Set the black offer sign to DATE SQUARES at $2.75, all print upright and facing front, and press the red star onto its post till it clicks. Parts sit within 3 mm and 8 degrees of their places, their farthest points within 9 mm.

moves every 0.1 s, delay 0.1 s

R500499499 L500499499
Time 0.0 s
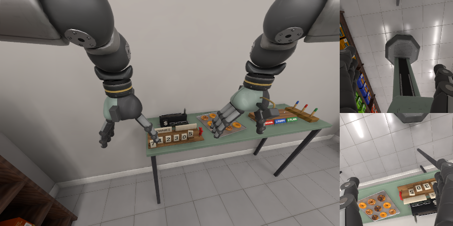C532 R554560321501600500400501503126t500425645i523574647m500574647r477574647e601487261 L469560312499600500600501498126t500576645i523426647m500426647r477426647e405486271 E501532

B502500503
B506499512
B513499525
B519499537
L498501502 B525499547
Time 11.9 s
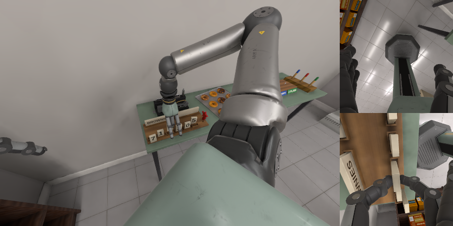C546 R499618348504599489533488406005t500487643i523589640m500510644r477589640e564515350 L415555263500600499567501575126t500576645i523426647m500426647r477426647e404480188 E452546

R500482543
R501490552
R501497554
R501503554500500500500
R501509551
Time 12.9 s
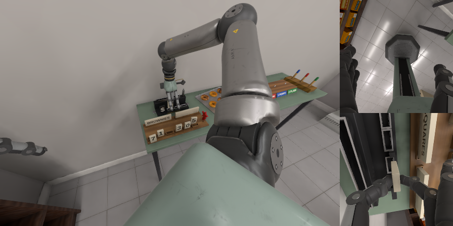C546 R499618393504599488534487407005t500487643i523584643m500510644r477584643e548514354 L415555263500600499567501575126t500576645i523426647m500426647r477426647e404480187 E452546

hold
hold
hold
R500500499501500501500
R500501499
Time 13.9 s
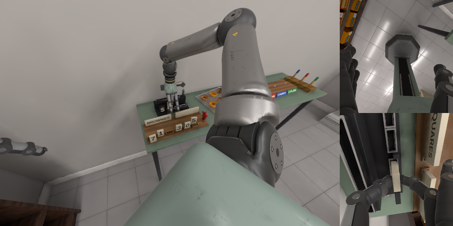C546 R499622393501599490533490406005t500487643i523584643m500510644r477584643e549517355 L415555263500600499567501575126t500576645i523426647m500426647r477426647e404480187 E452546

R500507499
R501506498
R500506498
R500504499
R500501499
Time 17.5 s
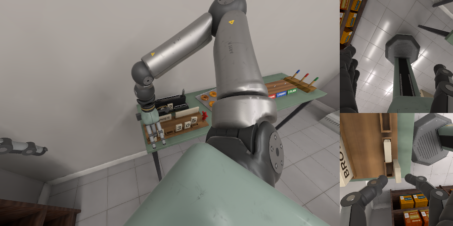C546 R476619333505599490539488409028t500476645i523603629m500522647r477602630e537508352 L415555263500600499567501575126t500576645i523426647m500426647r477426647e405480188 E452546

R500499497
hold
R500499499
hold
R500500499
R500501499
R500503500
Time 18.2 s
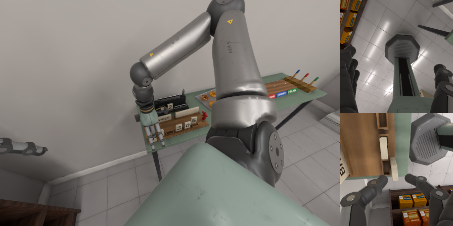C546 R476619332505599489539488409028t500476645i523603629m500522647r477602630e536508352 L415555263500600499567501575126t500576645i523426647m500426647r477426647e404480188 E452546

R500507500500499500500e498508504
R500512499t500502500m500498500e495509505
R500514499500499501500t500506500m500495500
R500514499t500505500m500495500
R501510499t500507498i500499501m500490497r500499500
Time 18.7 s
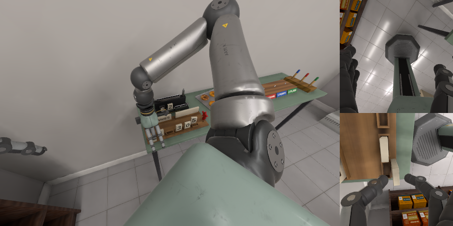C546 R476625332505599489541488410023t500479645i523603629m500519647r477602630e534512354 L415555263500600499567501575126t500576645i523426647m500426647r477426647e405480188 E452546

R500504499500500500500t500502500i500500499m500499500r500500499
R500501499i500500499m500500501r500501499
Ri500501499
hold
R501499499
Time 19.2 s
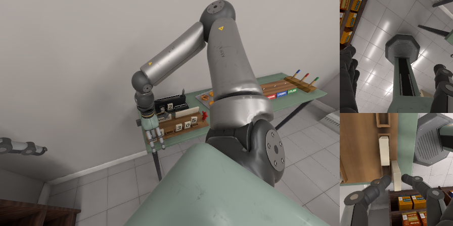C546 R476627332505599489541488410017t500482645i523603628m500516647r477603629e533512354 L415555263500600499567501575126t500576645i523426647m500426647r477426647e404480188 E452546

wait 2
Rt500504500m500496500
Rt500505500m500494500
Rt500505500
Rt500504499i500499501m500494498r500499501
Rt500510496i500495504m500485493r500495504
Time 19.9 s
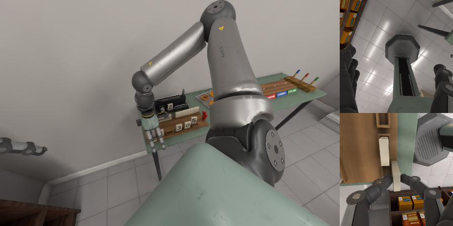C546 R476627332505599489541488410010t500485645i523603629m500513647r477603629e533512354 L415555263500600499567501575126t500576645i523426647m500426647r477426647e404480188 E452546

Rt500515493i500494505m500477488r500494505
R500498499t500513494i500494505m500480490r500494505
R500496499t500513494i500494505r500494505
R501491499i500494505m500480490r500494505
R501483499t500513494i500493505m500479490r500493505
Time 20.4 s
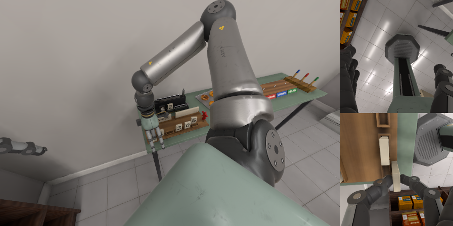C546 R476626332505599489541488410006t500487644i523595635m500511646r477595635e534512354 L415555263500600499567501575126t500576645i523426647m500426647r477426647e405480188 E452546

R500475499t500514494i500493504r500493504
R501469500i500494504r500494504
R504468505i500494504r500494504
R507473512i500494503r500494503
R513482522i500497501r500497501
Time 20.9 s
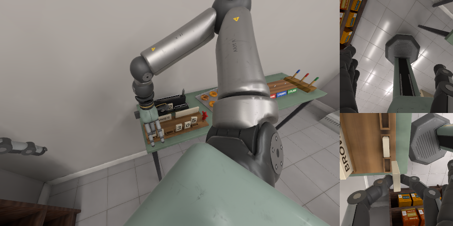C546 R477613334504599489541488410006t500487644i523587641m500511646r477587641e540506351 L415555263500600499567501575126t500576645i523426647m500426647r477426647e405480188 E452546

R519490534500501500500e524506500
R525496543500502500500t500513494i500497501r500497501e525511502
R528499548500502499500i500495502r500495502e522510501
R529499551500502499500
R529500551500502499500
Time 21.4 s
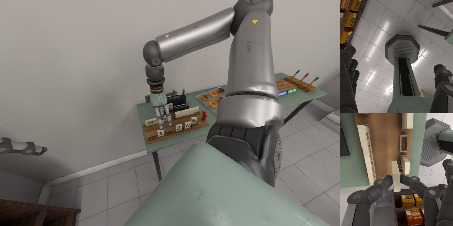C546 R487608353504599488539487409006t500487644i523580644m500511646r477580644e554508350 L415555263500600499567501575126t500576645i523426647m500426647r477426647e404480188 E452546

R529501550501502499500
R528502550501502499500e499495498
R528506550501502500500e493496500
R527513549501502500500e491504505
R524519542501502499500e489511509
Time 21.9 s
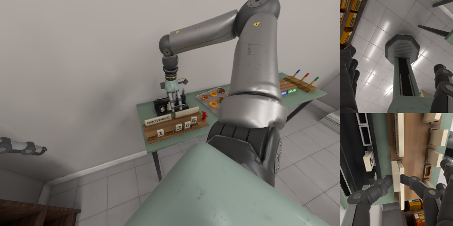C546 R504610384504599487535487407006t500487644i523578645m500511646r477578645e556510350 L415555263500600500567501575126t500576645i523426647m500426647r477426647e404480188 E452546

R520522533
R513518521
R507510510
R502504503501501500500
hold
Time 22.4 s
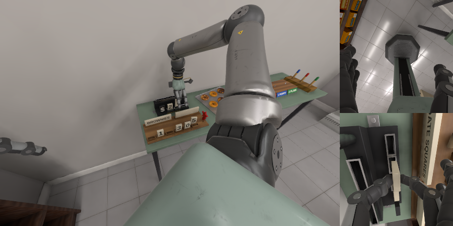C546 R512619398504599488534487407006t500487644i523578645m500511646r477578645e553515353 L415555263500600499567501575126t500576645i523426647m500426647r477426647e404480187 E452546

hold
hold
R500500499501500500500
R500501498502499501500
R500503498502499501500
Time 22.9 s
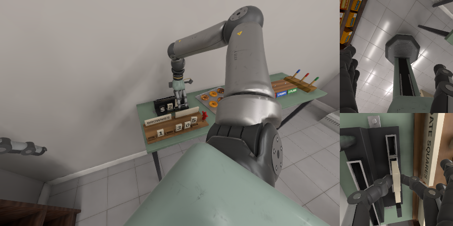C546 R512620398504599489533488406006t500487644i523578645m500511646r477578645e554515353 L415555263500600499567501575126t500576645i523426647m500426647r477426647e404480187 E452546

R501505498
R501508498
R500509499
R500508499
R500506499
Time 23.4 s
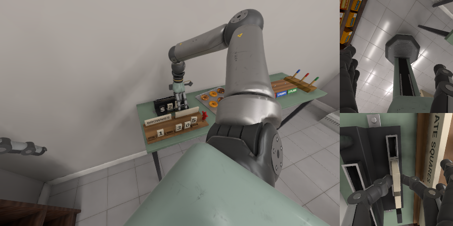C546 R512624398504599490534489407006t500487644i523578645m500511646r477578645e554517354 L415555263500600499567501575126t500576645i523426647m500426647r477426647e404480187 E452546

R500504498
R500502498
hold
hold
Rt500514494m500478490
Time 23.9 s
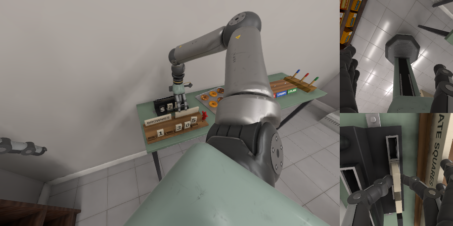C546 R512626399504599490534489407006t500487644i523578645m500511646r477578645e554518355 L415555263499600500567501575126t500576645i523426647m500426647r477426647e404480188 E452546

hold
R500499499
Rm500478489
hold
hold
hold
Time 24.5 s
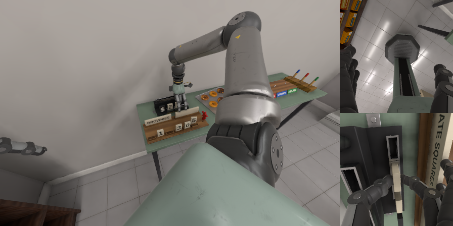C546 R512626399504599490534489407006t500487644i523578645m500511646r477578645e554518354 L415555263500600499567501575126t500576645i523426647m500426647r477426647e404480188 E452546

R500499499
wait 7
Rt500508497m500487495
Rt500501500m500499500
Rt500499500m500501500
hold
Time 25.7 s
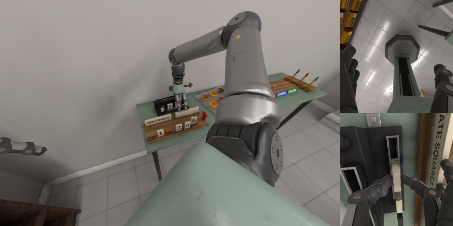C546 R512625399504599490534489407007t500487645i523578645m500512647r477578645e554518354 L415555263500600499567501575126t500576645i523426647m500426647r477426647e404480188 E452546

Rt500499499m500500499
Rt500499500
Rt500495500m500504500
Rt500493500i500511494m500506500r500511494
Ri500514492r500514492
